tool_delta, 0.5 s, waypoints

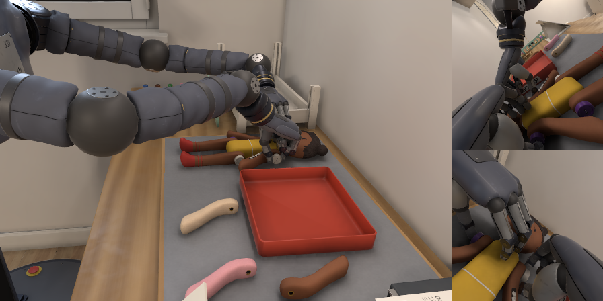R 130 409 766, 0 99 11, 95 -4 31, 8, tips 15 29 124, 16 60 125, 7 44 69, -10 40 61, -21 40 55. L 113 396 848, 9 92 -38, -14 39 91, 56, tips 15 -11 124, 21 -82 126, 4 -83 126, -13 -82 121, -27 -85 109. Base. Camera 1217, 1 46 89, 100 -2 0

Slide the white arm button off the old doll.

R499502502500500500508t500493500i500505500m500500502r500500501l500499501 L498499488496501500497t500500500i499503500m500502501r500501500l500500501 B500500500
